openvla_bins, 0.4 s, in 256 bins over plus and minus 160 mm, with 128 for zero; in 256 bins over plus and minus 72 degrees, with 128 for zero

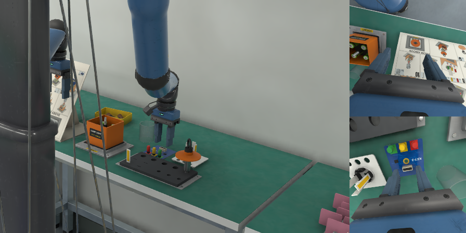R -40 87 1880, -7 94 34, -82 -25 51, 40. L -422 -87 1868, -7 94 34, -82 -25 51, 79. Base. Camera 765, 7 -94 -34

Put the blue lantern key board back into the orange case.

127 144 134 128 128 128 108 128 128 128 128 128 128 216 128 128 128
